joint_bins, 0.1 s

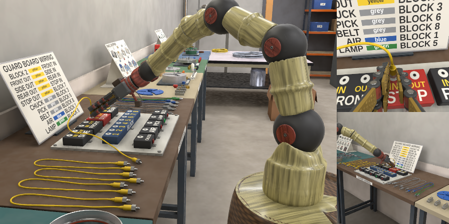R joints 62 16 44 66 78 33 -101, 536 -649 936, 75 -30 -59, -39 -92 -2, 12. Torso joints 91. Base. Camera 573 812 1322, -22 -94 -27, -97 22 1

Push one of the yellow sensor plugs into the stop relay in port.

128 129 129 127 129 128 126 0 128 128 128 128
